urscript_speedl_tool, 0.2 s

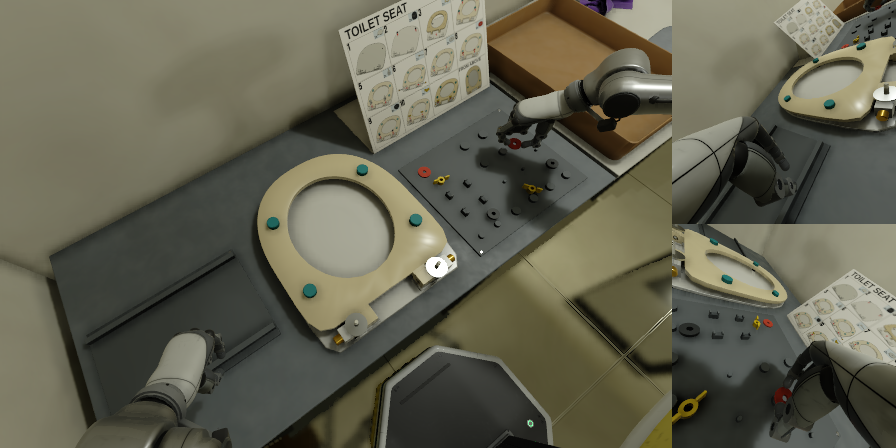R 411 665 550, 1 100 0, -96 1 27, 12, tips 17 32 123, 18 72 124, 7 48 69, -11 46 61. L -224 605 51, 0 100 0, 7 0 -100, 5, tips 16 -35 135, 17 -65 135, 7 -47 81, -11 -43 71. Base. Camera 711, -4 89 46, 100 4 0

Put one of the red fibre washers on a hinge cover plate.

speedl(in_tool([0.193, 0.105, -0.036, 0.01, 0.02, -0.01]), a=5) # right
rq_move(255) # right
set_thumb([0.000, 0.000, 0.000]) # right
set_index([0.000, 0.000, 0.000]) # right
set_middle([0.000, 0.000, 0.000]) # right
set_ring([0.000, 0.000, 0.000]) # right
speedl(in_tool([-0.001, 0.001, 0.001, 0.00, 0.00, 0.00]), a=5) # left
rq_move(243) # left
set_thumb([0.000, 0.000, 0.000]) # left
set_index([0.000, 0.000, 0.000]) # left
set_middle([0.000, 0.000, 0.000]) # left
set_ring([0.000, 0.000, 0.000]) # left
set_base([0.000, 0.000, 0.00])
